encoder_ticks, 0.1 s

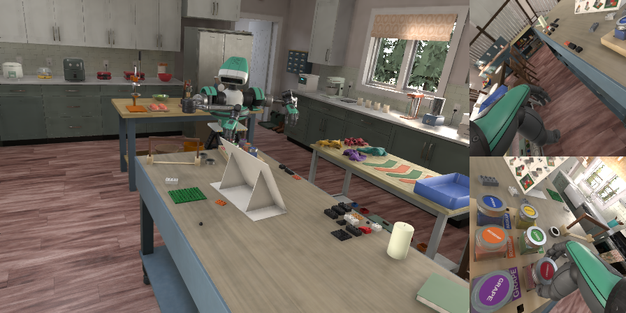R joints 93 49 -90 122 58 -110 117, 439 -188 96, 0 -1 -100, 65 -76 0, 54, tips 15 13 125, 24 81 126, 5 81 126, -10 43 56, -22 42 51. L joints 70 77 -47 126 72 -84 45, 439 276 193, -1 0 -100, -100 0 1, 61, tips 15 -9 124, 24 -84 125, 6 -85 125, -10 -40 66, -22 -39 59. Torso joints 327. Base. Camera 2387 -1125 770, -84 42 -34, 42 90 8
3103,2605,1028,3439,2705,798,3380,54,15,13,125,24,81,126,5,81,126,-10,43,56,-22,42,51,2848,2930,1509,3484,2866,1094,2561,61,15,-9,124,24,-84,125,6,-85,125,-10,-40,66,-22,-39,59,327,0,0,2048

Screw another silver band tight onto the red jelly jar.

3137,2620,997,3454,2711,834,3353,55,15,12,125,24,81,126,5,83,126,-10,43,56,-22,42,51,2851,2929,1511,3483,2868,1090,2560,61,15,-8,124,24,-84,125,6,-85,125,-10,-40,65,-22,-40,59,325,0,0,2048
